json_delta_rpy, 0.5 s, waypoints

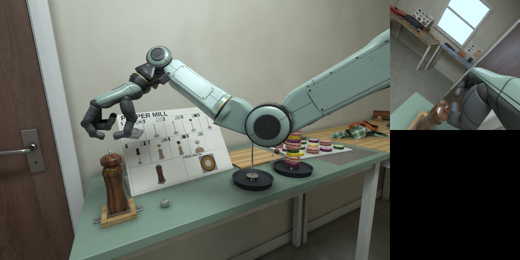R 812 132 219, 14 14 -98, 64 74 20, 7, tips 22 38 128, 24 75 131, 8 53 90, -13 49 79. Base. Camera 404 488 325, 40 -90 -19, -92 -39 -6

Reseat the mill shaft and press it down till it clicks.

{"arm": {"position": {"x": -2.1, "y": -0.7, "z": 7.0}, "rotation": {"roll": 6.9, "pitch": -2.5, "yaw": -18.5}, "thumb": {"thumb_x": 0.1, "thumb_y": 0.0, "thumb_z": 0.0}, "index": {"index_x": 0.0, "index_y": 0.1, "index_z": 0.0}, "middle": {"middle_x": 0.0, "middle_y": 0.1, "middle_z": 0.1}, "ring": {"ring_x": 0.0, "ring_y": -0.6, "ring_z": 0.0}}}
